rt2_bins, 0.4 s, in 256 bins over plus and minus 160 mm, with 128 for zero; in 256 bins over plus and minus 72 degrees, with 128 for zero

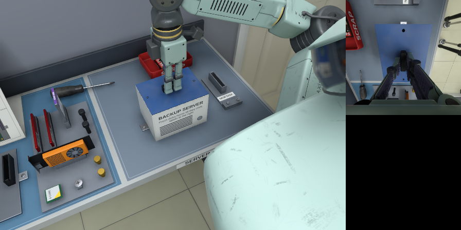R 575 59 137, 0 0 -100, -100 0 0, 13. Camera 104 249 611, 60 -24 -77, -42 -91 -4

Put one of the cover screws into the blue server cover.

0 128 128 128 128 128 128 184
